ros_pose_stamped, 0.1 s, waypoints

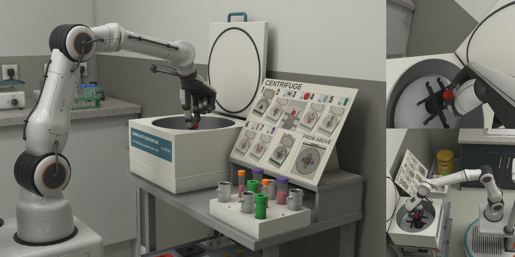R 679 192 200, 0 0 -100, 88 48 0, 13, tips 19 43 176, 23 92 179, 10 63 99, -14 58 88, -31 58 80. Base. Camera -341 -1316 531, 55 81 -19, 83 -56 0
pose: {position: {x: 0.6789, y: 0.1924, z: 0.1999}, orientation: {x: 0.510, y: 0.860, z: 0.001, w: 0.001}}
gripper: {position: 0.0129}
thumb: {thumb_x: 0.0192, thumb_y: 0.0433, thumb_z: 0.1765}
index: {index_x: 0.0230, index_y: 0.0916, index_z: 0.1785}
middle: {middle_x: 0.0097, middle_y: 0.0634, middle_z: 0.0989}
ring: {ring_x: -0.0142, ring_y: 0.0585, ring_z: 0.0882}
little: {little_x: -0.0310, little_y: 0.0577, little_z: 0.0796}
base: {forward: 0.0000, left: 0.0000, turn_left: 0.000}

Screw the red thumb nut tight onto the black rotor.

pose: {position: {x: 0.6785, y: 0.1924, z: 0.2011}, orientation: {x: 0.515, y: 0.857, z: -0.001, w: 0.001}}
gripper: {position: 0.0121}
thumb: {thumb_x: 0.0215, thumb_y: 0.0422, thumb_z: 0.1764}
index: {index_x: 0.0217, index_y: 0.0922, index_z: 0.1785}
middle: {middle_x: 0.0097, middle_y: 0.0633, middle_z: 0.0985}
ring: {ring_x: -0.0143, ring_y: 0.0584, ring_z: 0.0874}
little: {little_x: -0.0300, little_y: 0.0579, little_z: 0.0782}
base: {forward: -0.0005, left: 0.0000, turn_left: 0.000}
